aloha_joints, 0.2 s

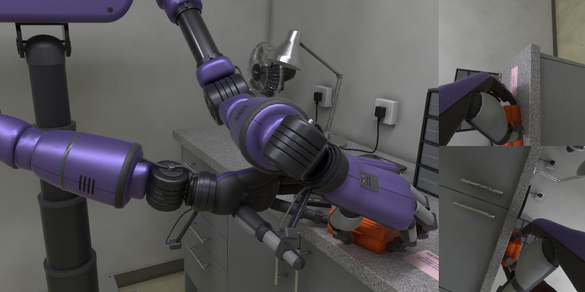R joints 37 -15 -72 47 -47 10 0, 699 469 26, 79 52 -32, -53 84 7, 168, tips 26 -19 216, 39 188 216, 8 261 185, -30 248 177, -65 213 153. L joints 35 11 -22 66 -32 -104 43, 765 563 31, -47 42 -78, -63 -78 -4, 82, tips 26 -41 218, 37 -130 220, 7 -170 219, -22 -175 213, -47 -166 187. Torso joints 734. Camera 1313 -47 468, -87 41 -29, 43 90 0
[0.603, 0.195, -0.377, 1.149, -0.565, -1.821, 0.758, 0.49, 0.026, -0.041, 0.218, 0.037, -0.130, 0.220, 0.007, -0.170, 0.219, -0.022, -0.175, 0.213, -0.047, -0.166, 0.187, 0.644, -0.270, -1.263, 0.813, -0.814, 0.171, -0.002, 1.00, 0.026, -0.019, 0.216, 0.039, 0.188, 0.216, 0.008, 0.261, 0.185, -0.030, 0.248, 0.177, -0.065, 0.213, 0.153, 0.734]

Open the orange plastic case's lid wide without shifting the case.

[0.567, 0.212, -0.384, 1.212, -0.549, -1.820, 0.708, 0.41, 0.027, -0.041, 0.218, 0.036, -0.122, 0.219, 0.007, -0.170, 0.219, -0.022, -0.176, 0.213, -0.048, -0.172, 0.185, 0.649, -0.282, -1.250, 0.789, -0.790, 0.162, -0.031, 1.00, 0.026, -0.018, 0.216, 0.037, 0.182, 0.218, 0.008, 0.261, 0.185, -0.030, 0.248, 0.177, -0.066, 0.216, 0.149, 0.734]
